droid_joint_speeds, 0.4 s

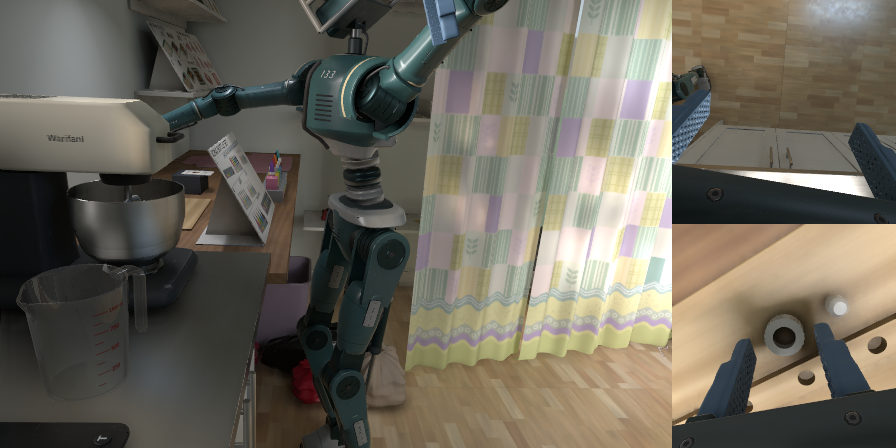R joints 81 38 -114 40 -77 59 35, 605 -437 900, 13 -8 -99, -53 -85 0, 47. L joints 27 141 -27 80 -63 116 -59, 144 608 1383, -29 13 -95, 42 91 0, 110. Torso joints 496. Base. Camera 533 1240 1321, -34 -89 -30, -94 34 5

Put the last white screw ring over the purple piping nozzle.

[-0.04, -0.03, 0.01, -0.04, 0.01, -0.03, -0.01, 0.57, 0.00, 0.00, 0.00, 0.00, 0.00, 0.00, 0.00, 0.00, 0.000, 0.000, 0.000, 0.000]
